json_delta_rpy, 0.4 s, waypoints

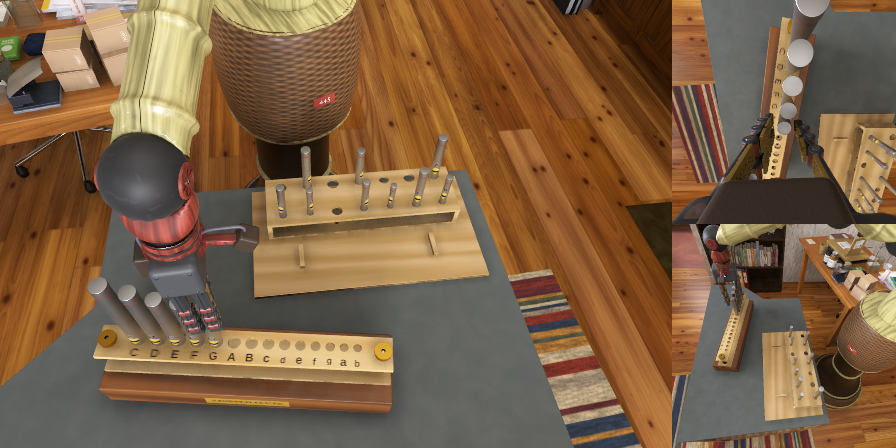R 670 -470 243, 0 0 -100, -93 37 0, 32. Camera 1012 -478 860, -49 32 -81, 52 85 2

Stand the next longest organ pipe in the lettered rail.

{"arm": {"position": {"x": -2.8, "y": 11.3, "z": 55.2}}}
